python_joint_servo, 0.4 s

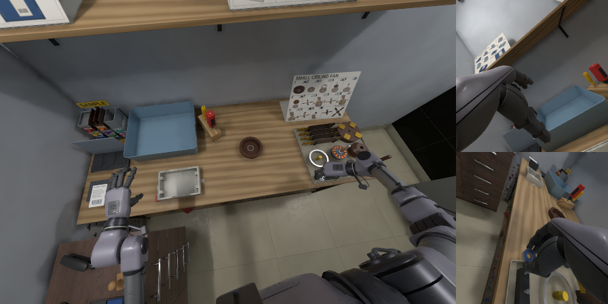R joints -20 61 71 111 -62 -97, 258 -575 93, -3 1 -100, 53 85 0, 24, tips 15 26 125, 22 65 125, 5 65 125, -12 43 56, -28 40 51. L joints -25 17 131 12 -23 4, 448 280 328, 70 -12 -71, -70 12 -71, 96, tips 15 12 123, 26 -105 124, 5 -106 125, -16 -106 122, -40 -102 103. Torso joints 625. Base. Head -18 66. Camera 216 -18 915, 39 -13 -91, -31 -95 0
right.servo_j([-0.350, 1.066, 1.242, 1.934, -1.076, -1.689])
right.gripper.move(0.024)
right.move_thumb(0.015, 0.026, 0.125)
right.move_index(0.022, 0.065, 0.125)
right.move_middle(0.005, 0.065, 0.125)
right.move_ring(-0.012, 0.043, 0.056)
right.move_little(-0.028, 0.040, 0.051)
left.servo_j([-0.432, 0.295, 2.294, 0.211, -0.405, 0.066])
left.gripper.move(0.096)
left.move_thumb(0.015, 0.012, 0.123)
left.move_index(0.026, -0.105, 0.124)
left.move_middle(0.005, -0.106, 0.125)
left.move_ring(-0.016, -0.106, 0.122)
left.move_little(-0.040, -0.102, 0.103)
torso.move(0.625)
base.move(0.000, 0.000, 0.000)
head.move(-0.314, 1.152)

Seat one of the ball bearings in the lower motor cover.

right.servo_j([-0.377, 1.025, 1.427, 1.816, -0.855, -1.303])
right.gripper.move(0.009)
right.move_thumb(0.016, 0.041, 0.121)
right.move_index(0.021, 0.057, 0.123)
right.move_middle(0.005, 0.059, 0.123)
left.servo_j([-0.431, 0.296, 2.294, 0.211, -0.405, 0.067])
head.move(-0.312, 1.152)
